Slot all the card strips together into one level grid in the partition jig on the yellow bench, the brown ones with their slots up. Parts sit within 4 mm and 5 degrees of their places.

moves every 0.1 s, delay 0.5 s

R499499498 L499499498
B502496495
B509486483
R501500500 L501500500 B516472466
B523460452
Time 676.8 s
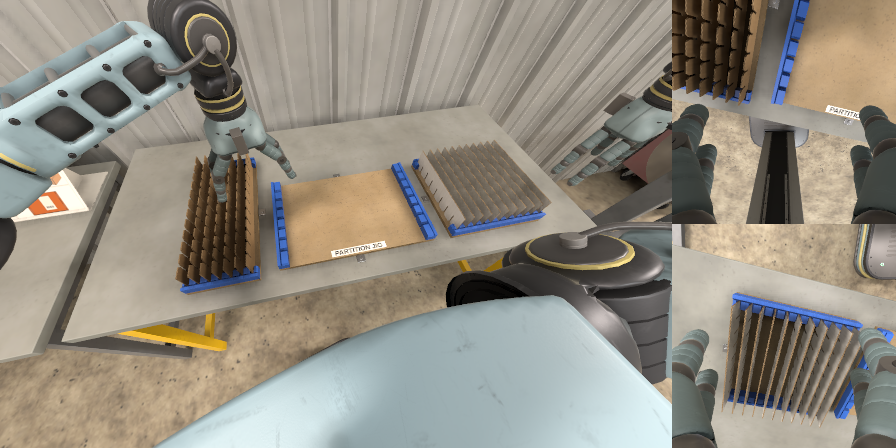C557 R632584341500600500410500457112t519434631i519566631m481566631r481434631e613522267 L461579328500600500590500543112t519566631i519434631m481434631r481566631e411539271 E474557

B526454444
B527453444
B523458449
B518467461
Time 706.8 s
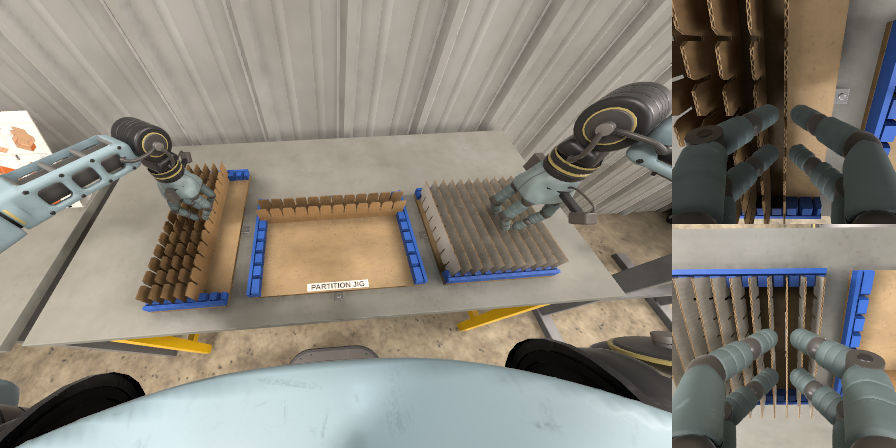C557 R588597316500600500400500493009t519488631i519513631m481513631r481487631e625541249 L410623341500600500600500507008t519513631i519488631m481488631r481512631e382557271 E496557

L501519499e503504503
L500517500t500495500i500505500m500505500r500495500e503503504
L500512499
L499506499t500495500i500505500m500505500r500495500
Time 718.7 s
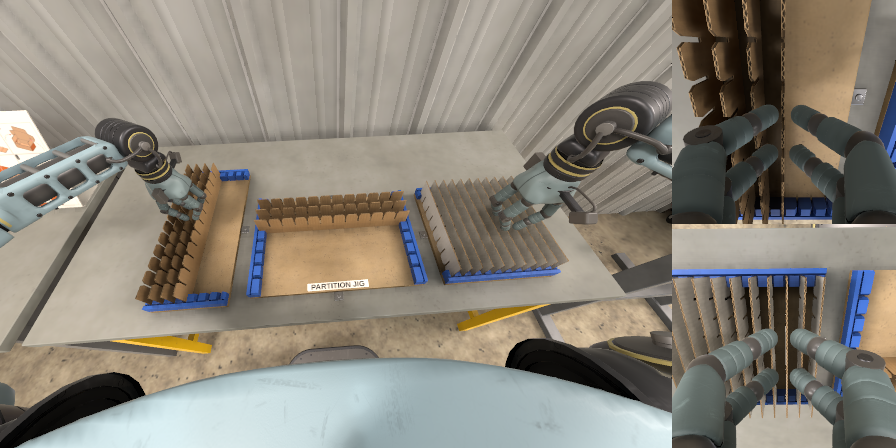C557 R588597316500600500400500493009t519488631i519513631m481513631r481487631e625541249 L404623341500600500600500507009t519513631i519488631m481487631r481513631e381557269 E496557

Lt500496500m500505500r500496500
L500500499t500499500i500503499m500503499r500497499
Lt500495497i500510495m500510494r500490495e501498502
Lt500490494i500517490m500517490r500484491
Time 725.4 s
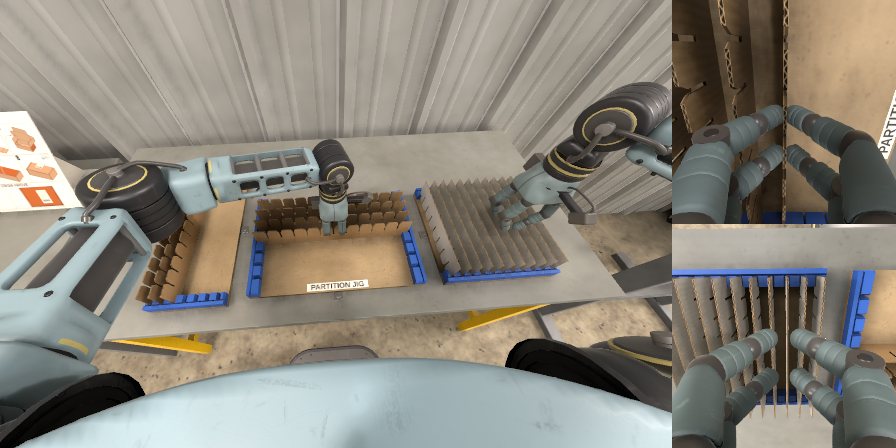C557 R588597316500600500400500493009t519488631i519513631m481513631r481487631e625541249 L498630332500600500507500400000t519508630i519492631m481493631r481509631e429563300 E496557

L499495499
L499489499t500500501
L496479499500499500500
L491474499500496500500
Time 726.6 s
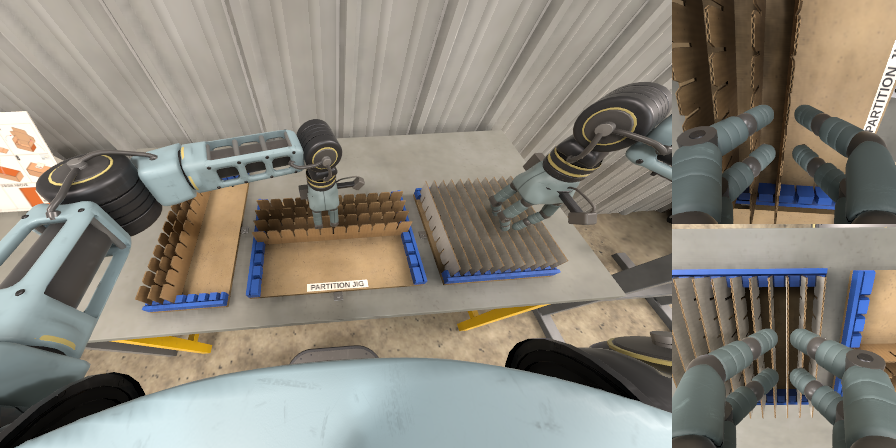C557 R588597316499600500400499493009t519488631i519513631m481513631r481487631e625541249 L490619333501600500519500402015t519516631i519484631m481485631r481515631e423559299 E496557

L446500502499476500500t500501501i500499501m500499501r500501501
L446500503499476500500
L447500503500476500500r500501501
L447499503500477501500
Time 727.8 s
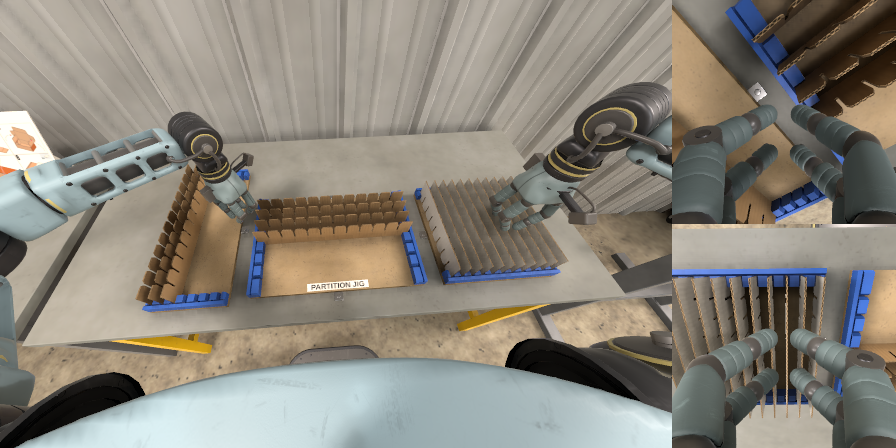C557 R588597316499600500400499493009t519488631i519513631m481513631r481487631e625541249 L436619337500600500586500448010t519513631i519487631m481487631r481513631e389557279 E496557

L451504502500479501500
L456509502500481501500
L466511501500485500500
L476510501500489500500
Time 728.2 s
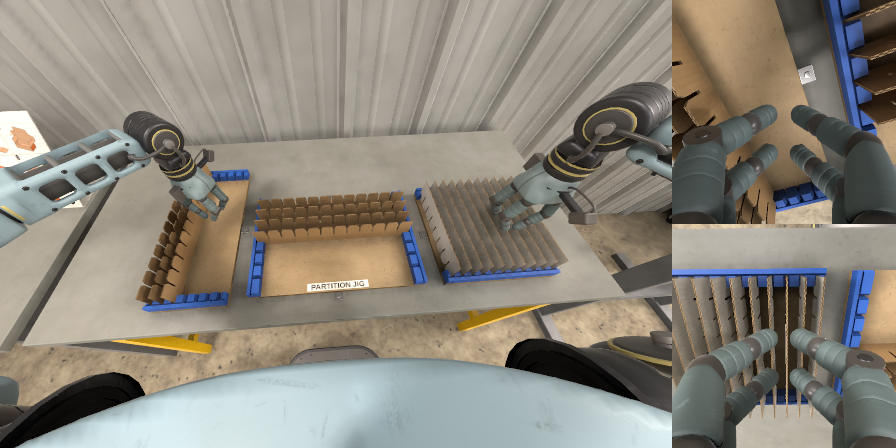C557 R588597316500600500400500493009t519488631i519513631m481513631r481487631e625541249 L418619339501600500597499475010t519513631i519487631m481487631r481513631e383555272 E496557

L487506500
hold
L500500499501500501500
hold
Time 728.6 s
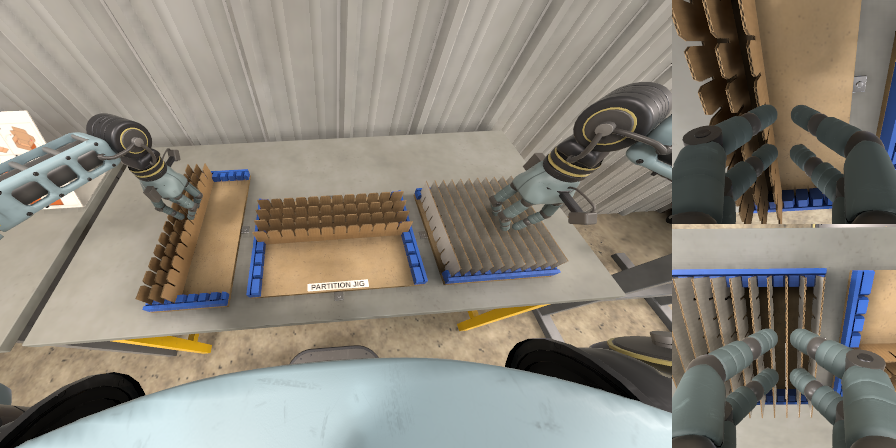C557 R588597316500600500400500493009t519488631i519513631m481513631r481487631e625541249 L401621340500600500600500500010t519513631i519487631m481487631r481513631e380555268 E496557

hold
L500507499
L500515499
L501519499
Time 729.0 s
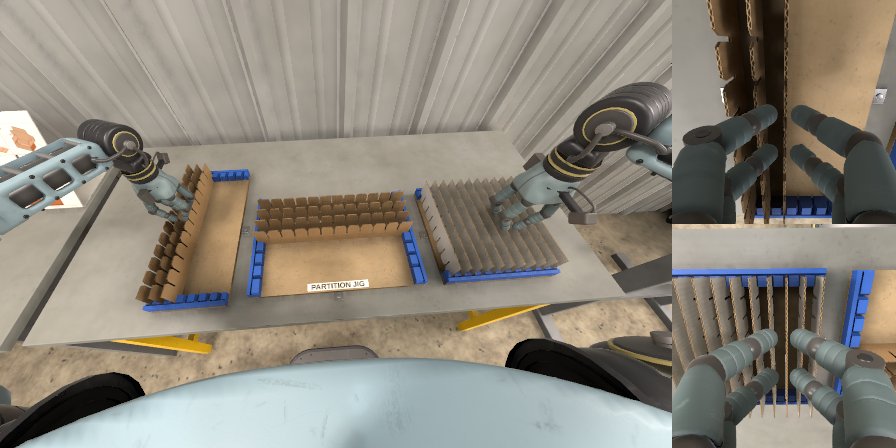C557 R588597316500600500400500493009t519488631i519513631m481513631r481487631e625541249 L396623340500600499600500507010t519513631i519487631m481487631r481513631e380556267 E496557

L500517499t500496500i500505500m500506500r500495500
L500512499
L499506499t500496500i500505500m500506500r500495500
Lt500496500i500505500m500505500r500495500
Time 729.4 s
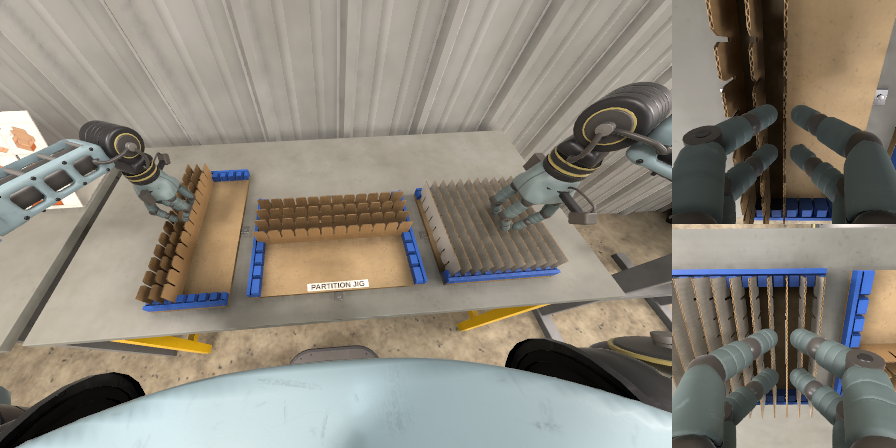C557 R588597316500600500400500493009t519488631i519513631m481513631r481487631e625541249 L397624341500600500600500507010t519513631i519487631m481487631r481513631e380556267 E496557

Lt500496501i500505500m500501500r500499500
Lt500498499i500505498m500506497r500495498
Lt500494496i500512493m500514493r500488494
L500501499t500489493i500519489m500520489r500481490
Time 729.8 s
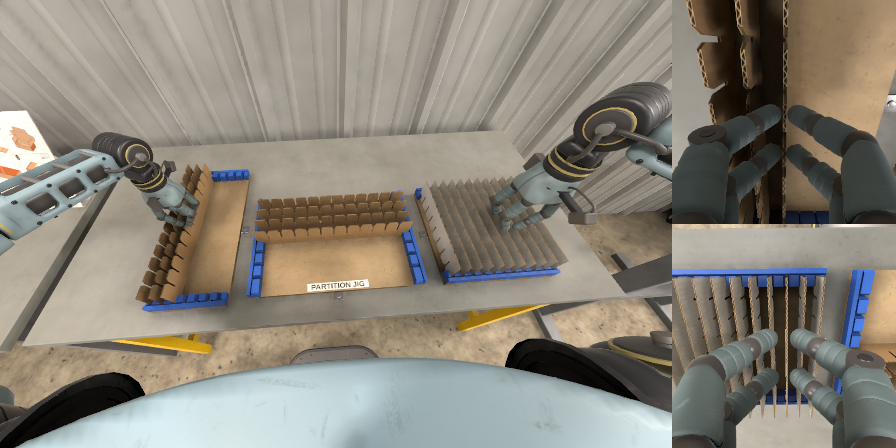C557 R588597316500600500400500493009t519488631i519513631m481513631r481487631e625541249 L397630340500600500600500507003t519510631i519491631m481491631r481509631e380558267 E496557

L500499499r500481490
L500492499
L501483499
L502470499500501500500
L506460498500503500500
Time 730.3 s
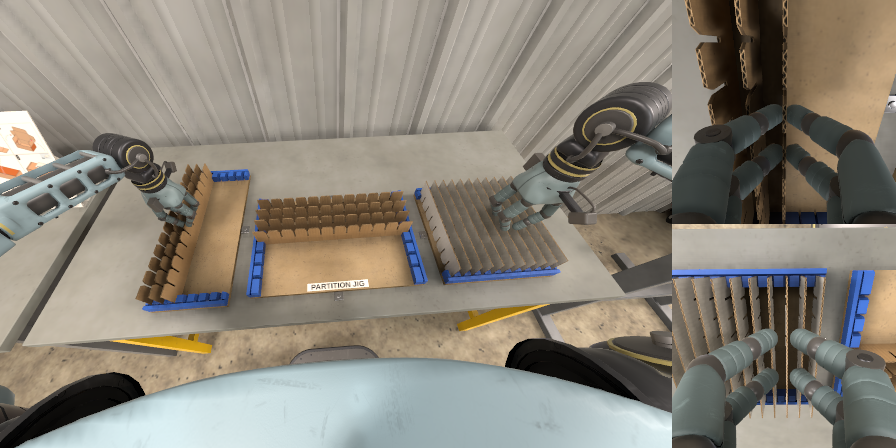C557 R588597316500600500400500493009t519488631i519513631m481513631r481487631e625541249 L396630341500600500600500507000t519508631i519493631m481493631r481508631e380558267 E496557

L516455496500507500500
L528457494500512500500
L540469492500517500500e502489505
L548481492500521500500
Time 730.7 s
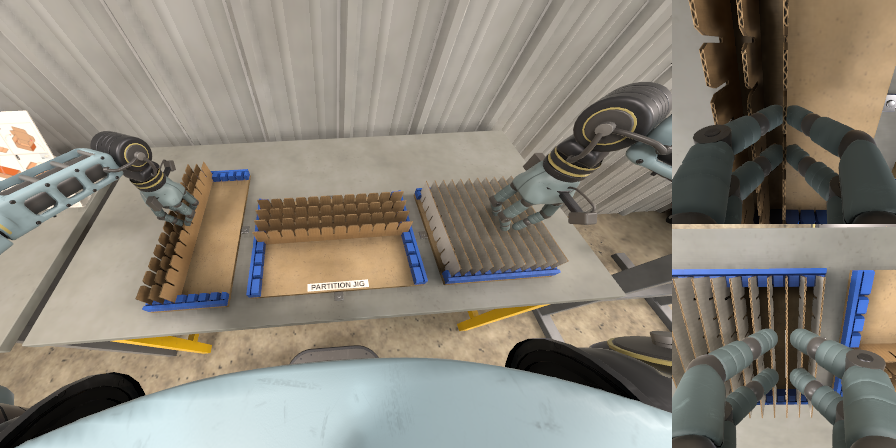C557 R588597316500600500400500493009t519488631i519513631m481513631r481487631e625541249 L397628341500600500600500507000t519507630i519494631m481494631r481507631e380558267 E496557

L553491491499524500500
L555497490499524500500
L555499490499524499500
L554500490500524499500
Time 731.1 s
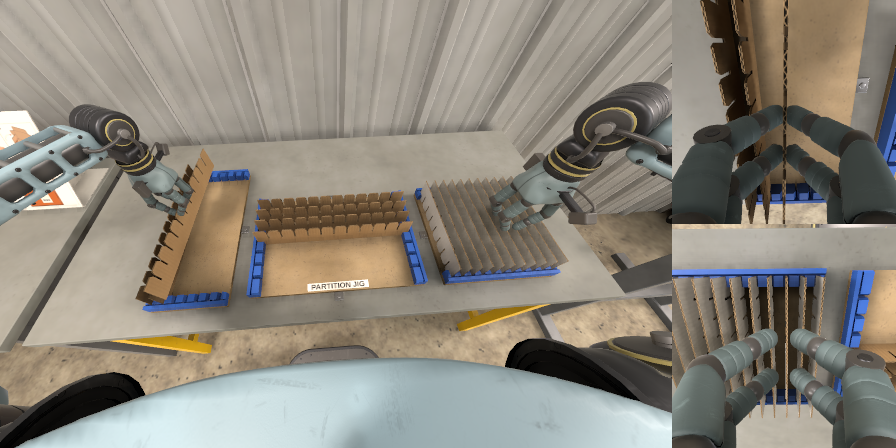C557 R588597316500600500400500493009t519488631i519513631m481513631r481487631e625541249 L401614340500600500600500500000t519507630i519494631m481494631r481507631e379554266 E496557

L554499490500524499500
L554499490500524499500
L554499490500524500500
L554500490500524500500
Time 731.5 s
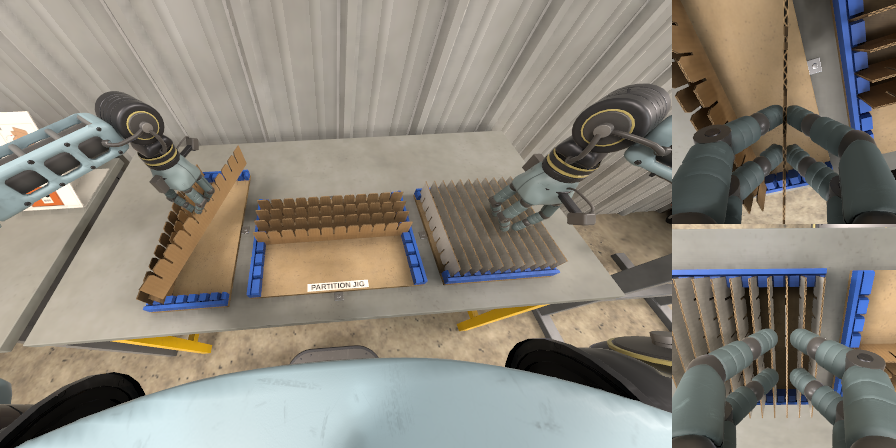C557 R588597316500600500400500493009t519488631i519513631m481513631r481487631e625541249 L419610337499600500596501473000t519507630i519494631m481494631r481507631e381552270 E496557

L554500490500524500500e527499527
L555500490500524499500
L554499490500524499500
L554499490500525499500
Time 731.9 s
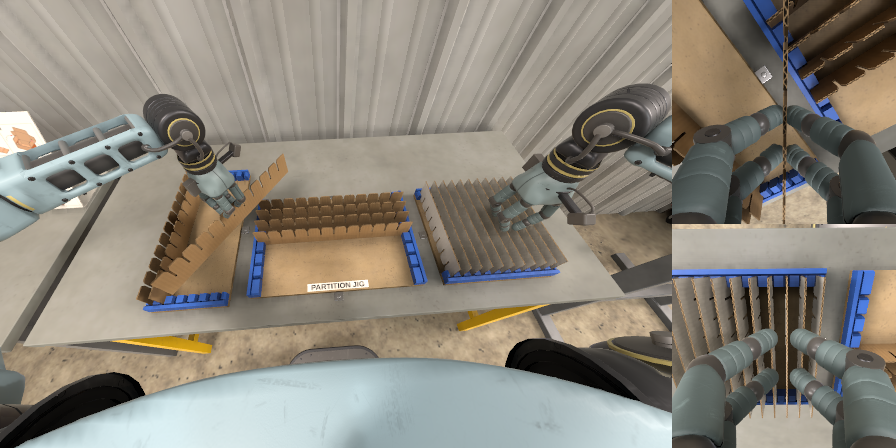C557 R588597316500600500400500493009t519488631i519513631m481513631r481487631e625541249 L438609334500600500585500447000t519507630i519494631m481494631r481507631e386553277 E496557

L553500490500525499500
L554500490500524499500
L553500490500524499500
L552501490500523499500
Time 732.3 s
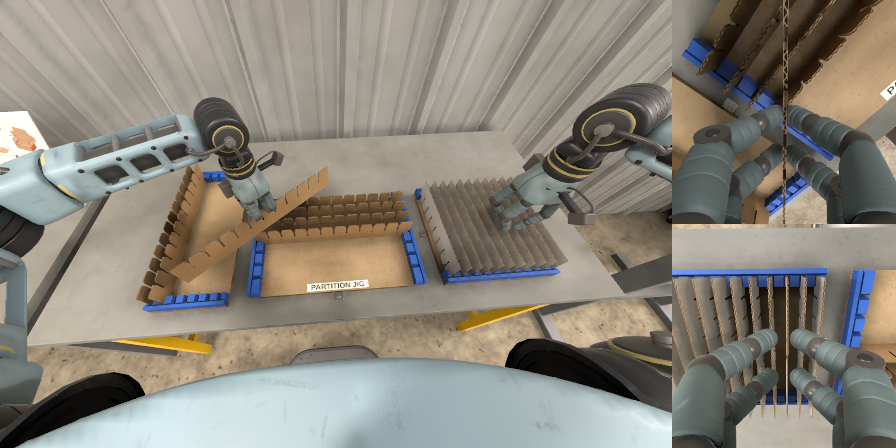C557 R588597316500600500400500493009t519488631i519513631m481513631r481487631e625541249 L457609330499600500566501425000t519507630i519494631m481494631r481507631e395553286 E496557

L548508491500522499500
L542516492500519499500
L530524494500514500500
L518527495500508500500
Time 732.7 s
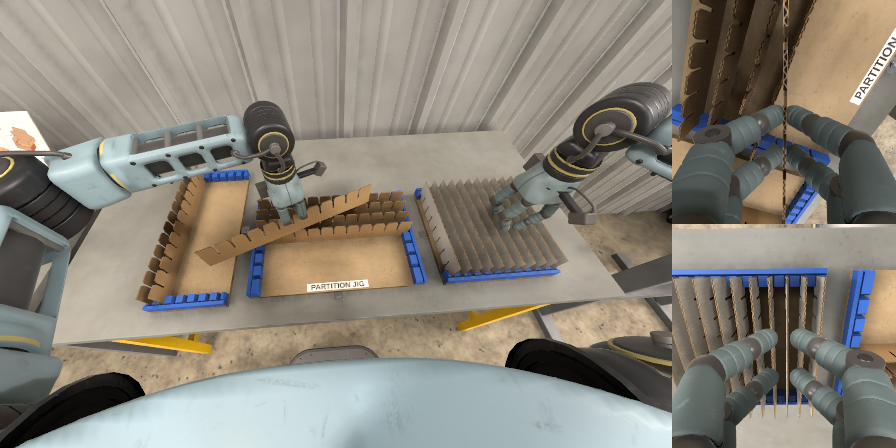C557 R588597316500600500400500493009t519488631i519513631m481513631r481487631e625541249 L476609327499600500540500409000t519507630i519494631m481494631r481507631e407554294 E496557

L508524497501504499500
L502518498
L499510499
hold
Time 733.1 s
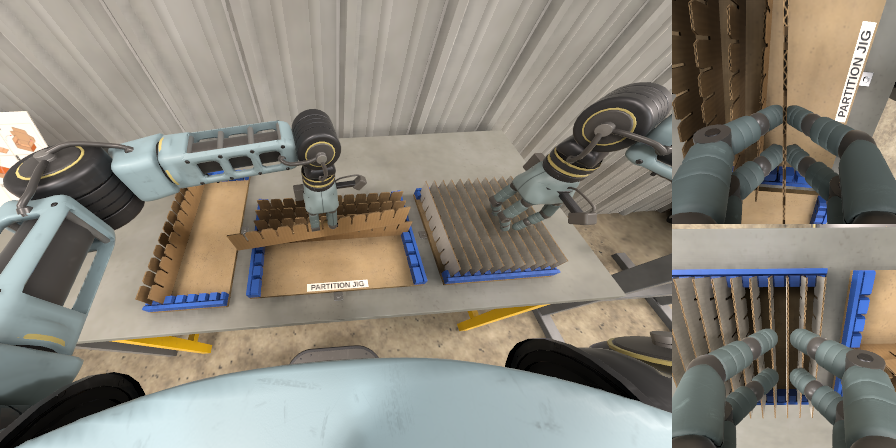C557 R588597316500600500400500493009t519488631i519513631m481513631r481487631e625541249 L493612324500600500515500401000t519507630i519494631m481494631r481507631e421555299 E496557

L499501499500500500500
hold
hold
L499503499
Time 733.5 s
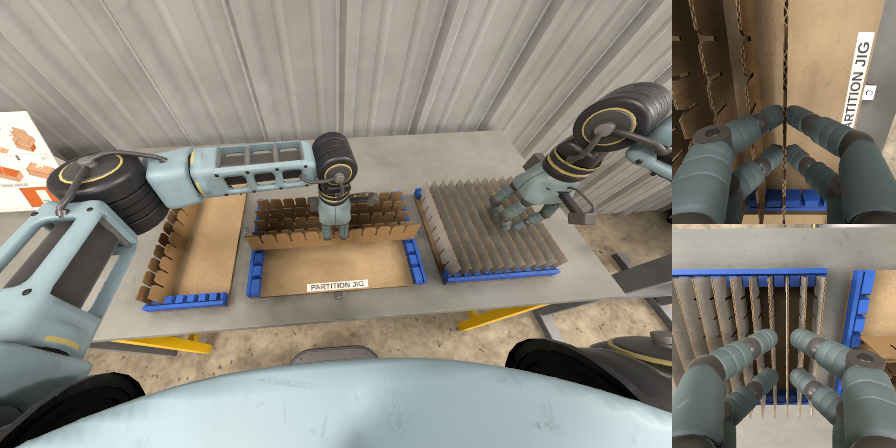C557 R588597316500600500400500493009t519488631i519513631m481513631r481487631e625541249 L498620323500600500507500400000t519507630i519494631m481494631r481507631e426559300 E496557

L500506499r500481489
L500510499
L500512499
L499514499
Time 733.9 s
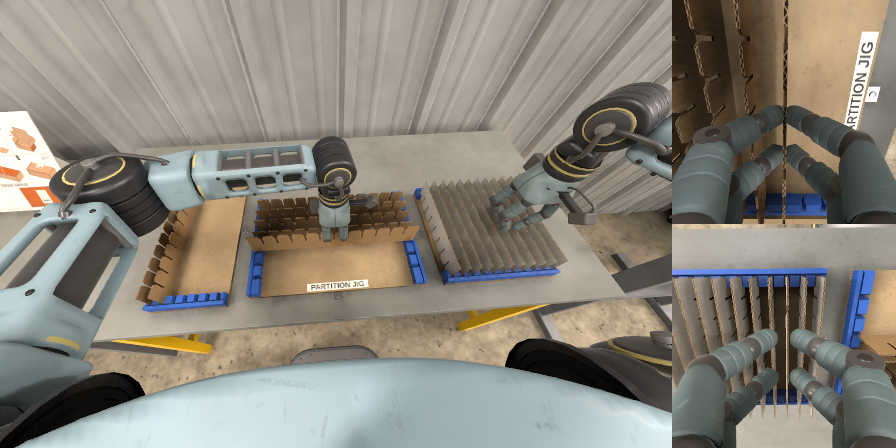C557 R588597316500600500400500493009t519488631i519513631m481513631r481487631e625541249 L498622323500600500507500400000t519507630i519494631m481494631r481507631e426559300 E496557

L499515499
L499514499
L499511499
L499507499
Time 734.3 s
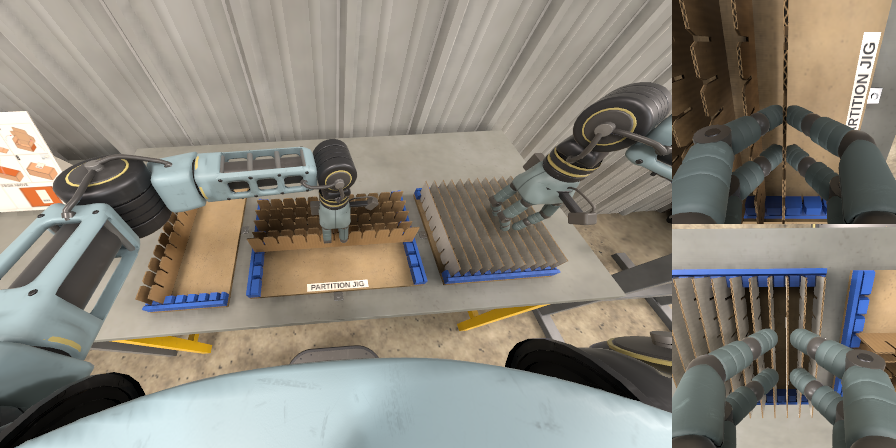C557 R588597316500600500400500493009t519488631i519513631m481513631r481487631e625541249 L498623323500600500507500400000t519507630i519494631m481494631r481507631e426560300 E496557

hold
hold
hold
L499499499t500495498i500509496m500510496r500490496
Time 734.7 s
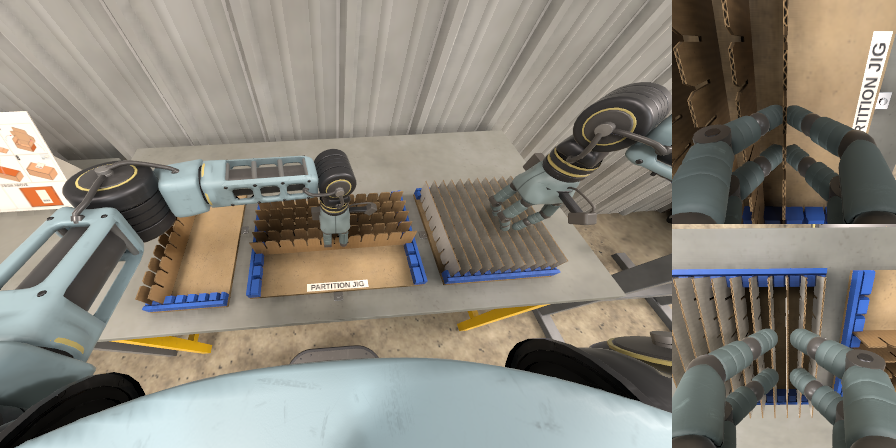C557 R588597316500600500400500493009t519488631i519513631m481513631r481487631e625541249 L498629323500600500507500400000t519507630i519494631m481494631r481507630e427563300 E496557

Lt500501500i500501500m500499500r500499500
Lt500502500i500498500m500498500r500502500
Lt500504500i500496500m500496500r500504500
Lt500506500i500492499m500492499r500506499
Lt500507501i500492500m500492500r500507500
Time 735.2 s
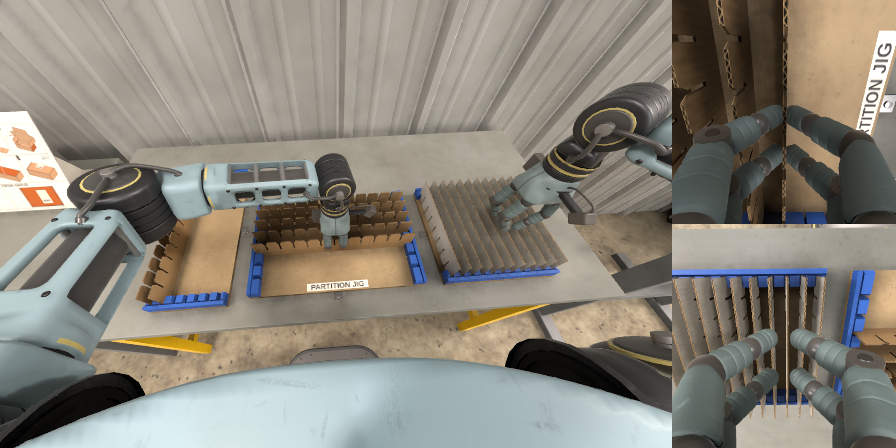C557 R588597316500600500400500493009t519488631i519513631m481513631r481487631e625541249 L498630324500600500507500400000t519508630i519493631m481494631r481508631e427563299 E496557

L499499499t500503501i500495500m500495500r500504500
L499498499
L499494499
L498488499t500501500
L495480499500498500500t500501500
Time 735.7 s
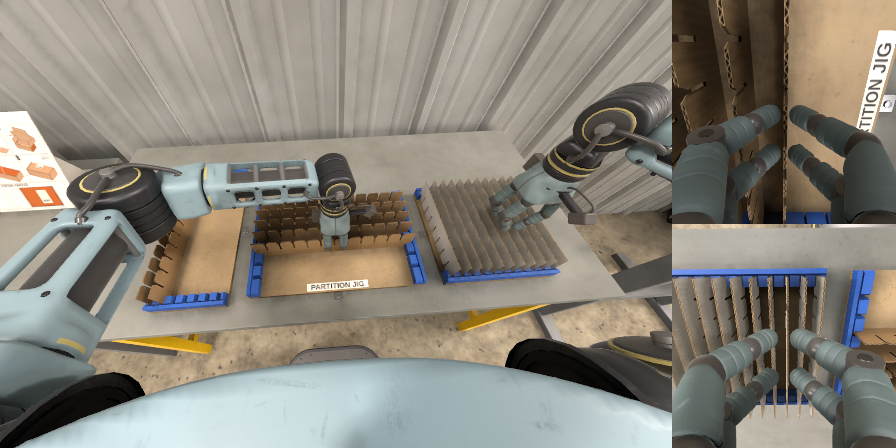C557 R588597316500600500400500493009t519488631i519513631m481513631r481487631e625541249 L498630324500600500507500400009t519513630i519488631m481488631r481512631e427563299 E496557

L490474500500496500500
L479474502500491500500
L466479504500487500500
L455488506500482500500
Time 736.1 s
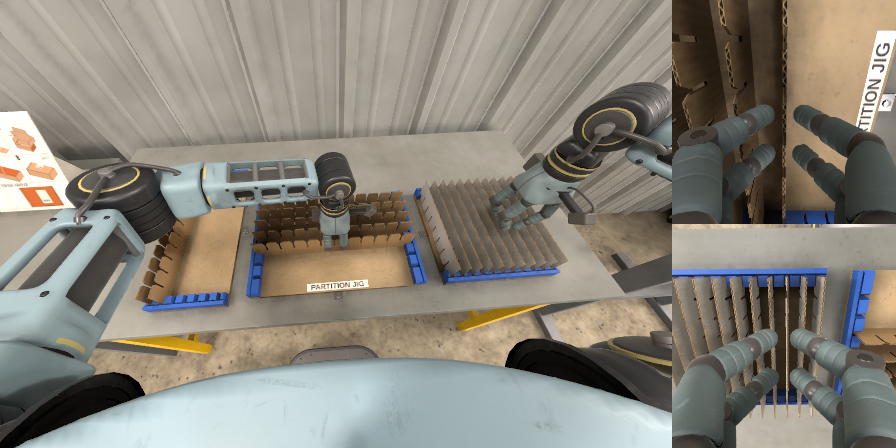C557 R588597316500600500400500493009t519488631i519513631m481513631r481487631e625541249 L498629323500600500507500400014t519515631i519485631m481485631r481515631e427563299 E496557

L448494506500479500500t500499500
L444498507499477500500t500496498i500506498m500506498r500495498
L443499507499477500500t500497500i500503500m500503500r500497500
L442500507500477500500t500496499i500507498m500507498r500494498
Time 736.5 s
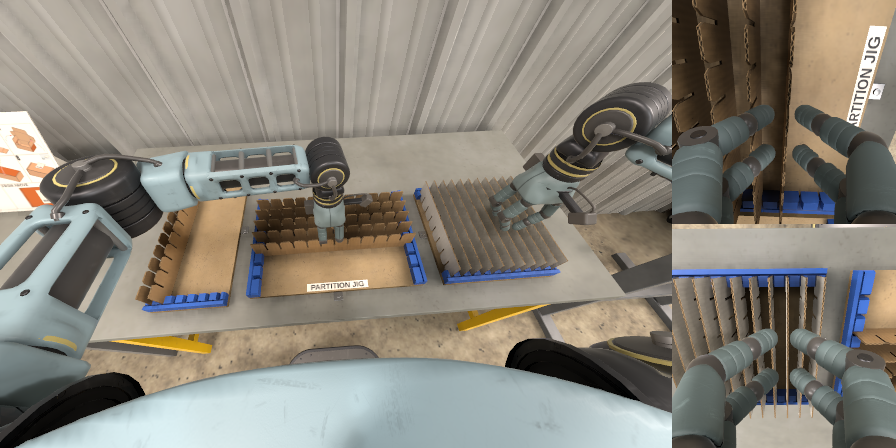C557 R588597316499600500400499493009t519488631i519513631m481513631r481487631e625541249 L494621324500600500513500401015t519516631i519485631m481485631r481515631e423560299 E496557

L442500507500477501500t500493497i500512495m500512495r500488495
L443500507500476501500t500499499i500502499m500503499r500498499
L443500507500476501500t500502501i500496502m500496502r500503502
L443500507500476500500
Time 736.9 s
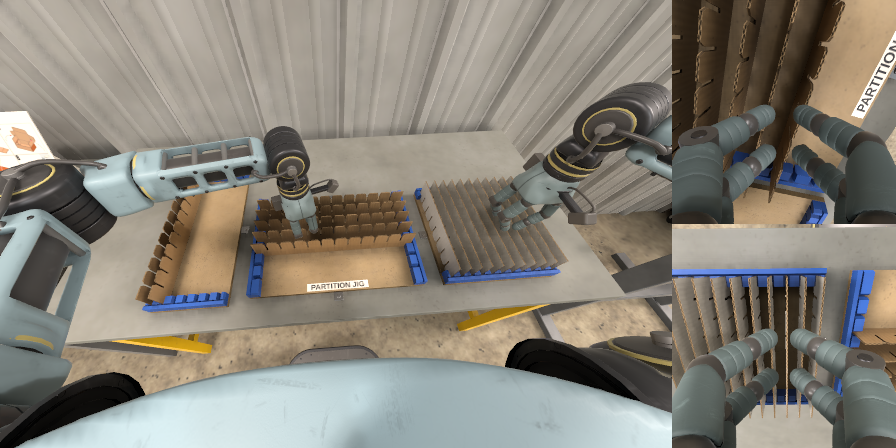C557 R588597316499600500400499493009t519488631i519513631m481513631r481487631e625541249 L477619327501600500538500407011t519514630i519487630m481487630r481513630e409558295 E496557

L443500507500477500500t500502502r500504502
L443500507500477500500
L443500507500477501500
L443499507500476501500
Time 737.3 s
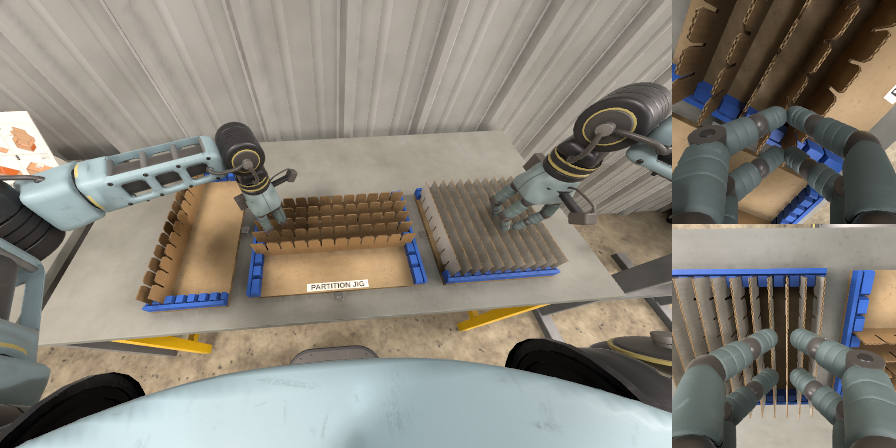C557 R588597316499600500400499493009t519488631i519513631m481513631r481487631e625541249 L457619330500600500562500422000t519510629i519494628m481493629r481508628e396557286 E496557

L443499507500476501500e487494482
L443499507500476501500
L443500507500477501500
L444500507500477500500
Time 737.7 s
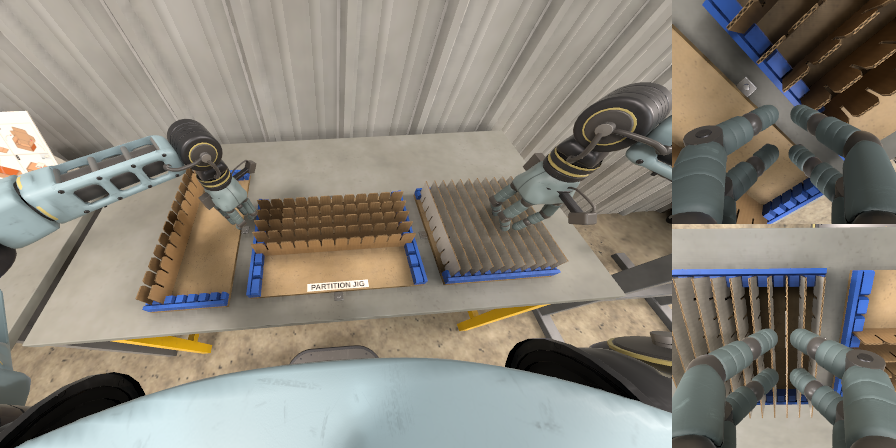C557 R588597316499600500400499493009t519488631i519513631m481513631r481487631e625541249 L437619333501600500582499442008t519513631i519488631m481488631r481512631e387556277 E496557

L445501507500477500500
L448504507500478501500
L453509506501481501500
L464511504501485501500
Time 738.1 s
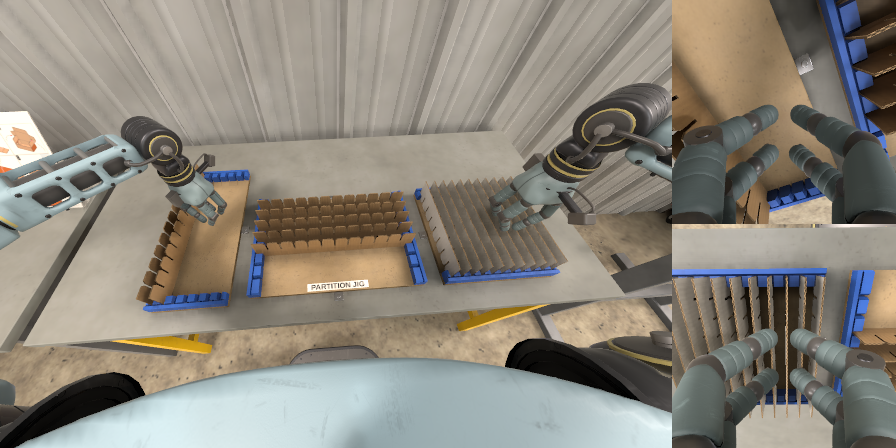C557 R588597316500600500400499493009t519488631i519513631m481513631r481487631e625541249 L417619336500600500595500468009t519513631i519488631m481488631r481512631e381555270 E496557

L475510502501490501500
L487506501500494501500
hold
hold
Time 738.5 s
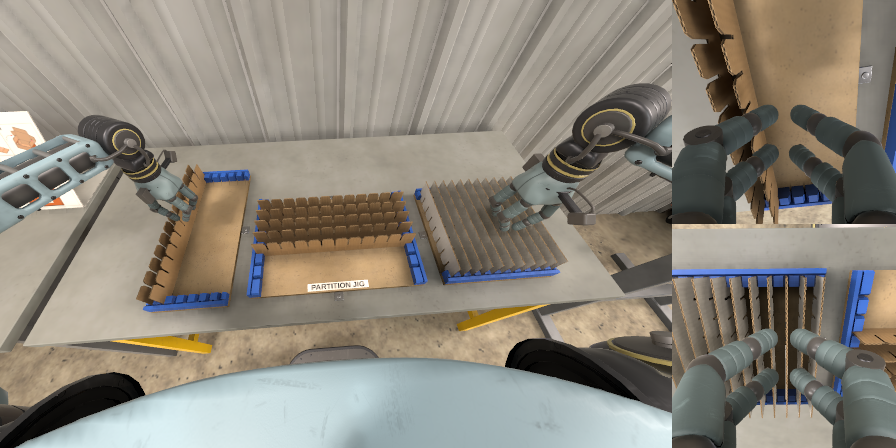C557 R588597316500600500400500493009t519488631i519513631m481513631r481487631e625541249 L399620339501600499600499495009t519513631i519488631m481488631r481512631e379555266 E496557

hold
L500499499
hold
L500499499
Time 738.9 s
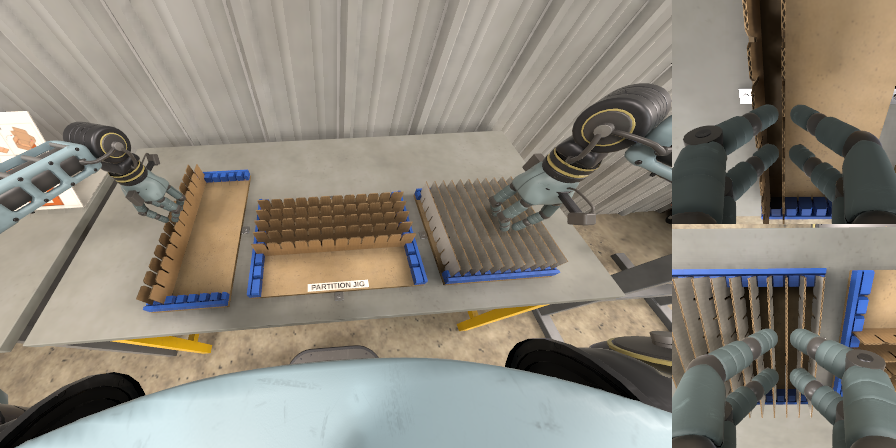C557 R588597316500600500400500493009t519488631i519513631m481513631r481487631e625541249 L390624340500600500600500507009t519513631i519488631m481488631r481512631e379556265 E496557

hold
L501499499
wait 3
L501507499
L501514499
L501518499
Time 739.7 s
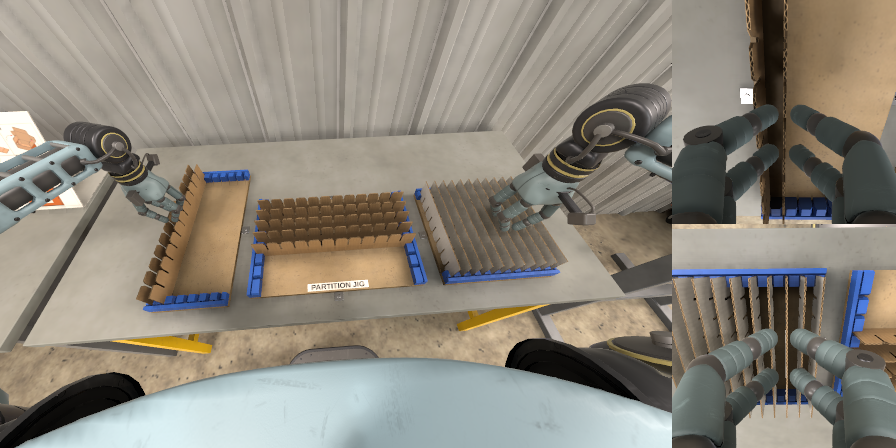C557 R588597316500600500400500493009t519488631i519513631m481513631r481487631e625541249 L390623340500600500600500507009t519513631i519488631m481488631r481512631e379556265 E496557

L500517499t500495500i500505500m500505500r500496500
L500511499
L499506498t500494500i500505500m500505500r500496500
L500502499t500495500i500505500m500505500r500496500
Lt500500499i500500499m500500499r500496501
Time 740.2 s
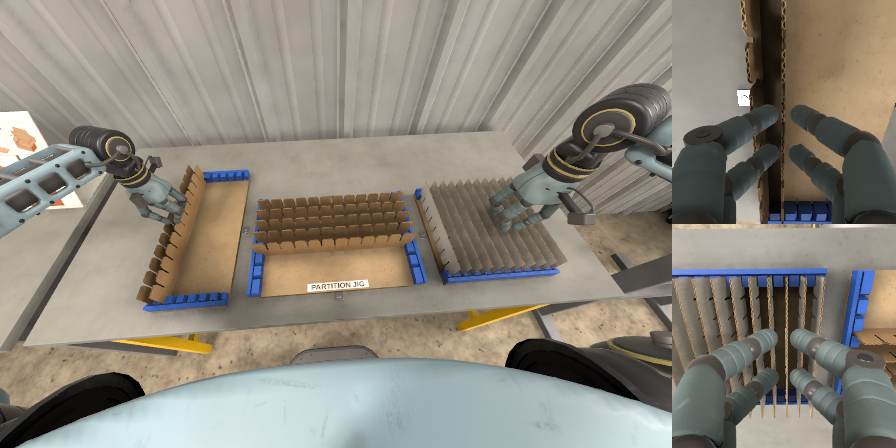C557 R588597316500600500400500493009t519488631i519513631m481513631r481487631e625541249 L390626340500600499600500507009t519513631i519488631m481488631r481512631e379557266 E496557

L500501499t500497498i500504498m500504498r500498499
Lt500492496i500511495m500511495r500491496
Lt500487494i500518491m500518491r500485491
L500499499t500486494i500520490m500520490r500482490
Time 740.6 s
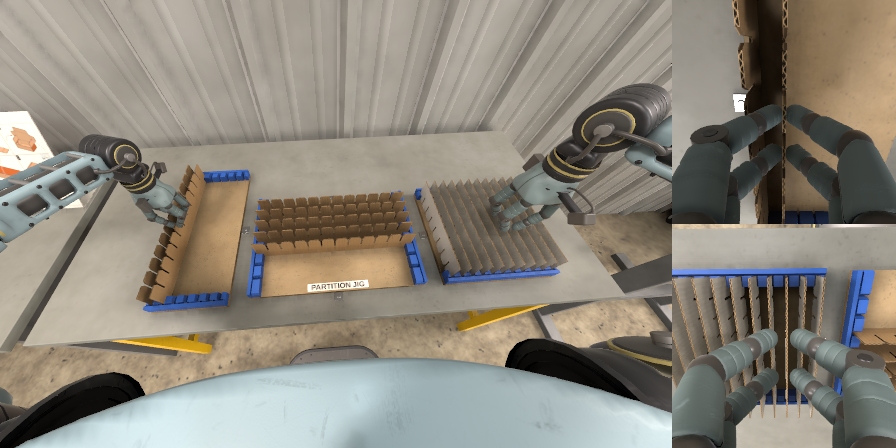C557 R588597316500600500400500493009t519488631i519513631m481513631r481487631e625541249 L390630340500600500600500507000t519508632i519492631m481492631r481509631e380558266 E496557

L500492499t500487494i500519490
L500483499
L503470498500501500500
L507460497500503500500
L519454495500508500500
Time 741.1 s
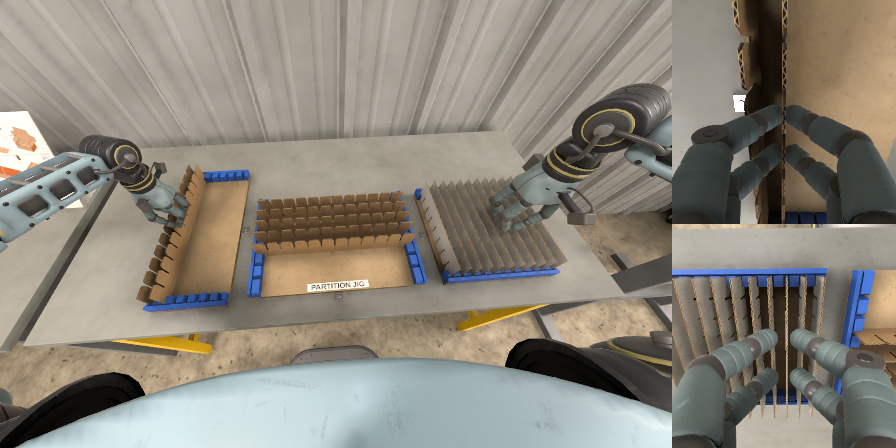C557 R588597316500600500400500493009t519488631i519513631m481513631r481487631e625541249 L390630340500600500600500507000t519507631i519493631m481493631r481507631e380558266 E496557

L531457492500513500500
L544469489500518500500
L553481487500522500500e502494505
L558492486499524499500e505497510
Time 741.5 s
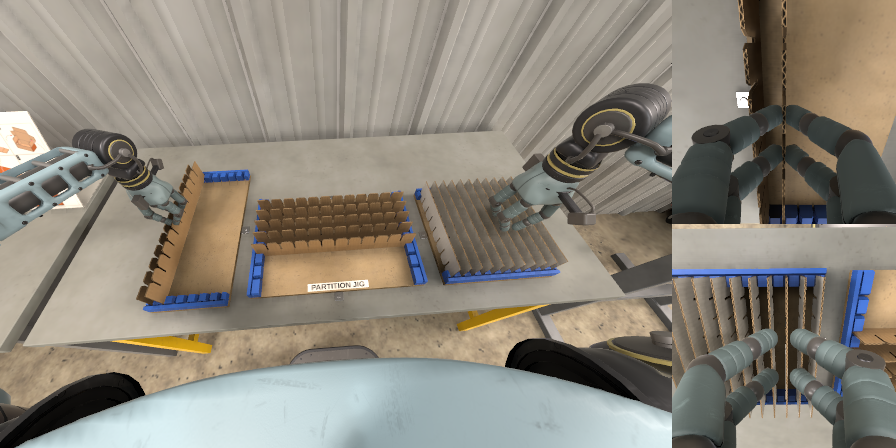C557 R588597316500600500400500493009t519488631i519513631m481513631r481487631e625541249 L390626340500600500600500507000t519506631i519493631m481493631r481507630e379557265 E496557

L560497485499525499500e507496514
L560499485499525499500e509501516
L560500485500525499500e512501520
L560500485500525499500
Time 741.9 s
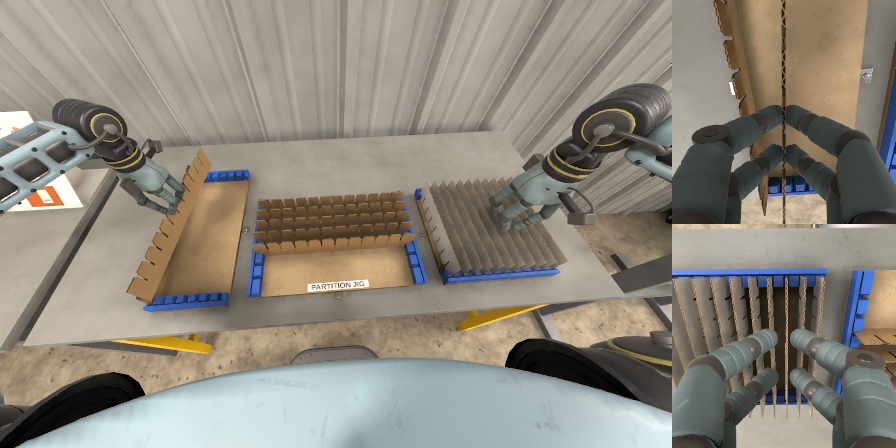C557 R588597316500600500400500493009t519488631i519513631m481513631r481487631e625541249 L399611338499600501600501494000t519506631i519493631m481493631r481507630e378553264 E496557

L560500485500525499500
L560500485499524499500
L560500485499524499500
L560500485500524499500
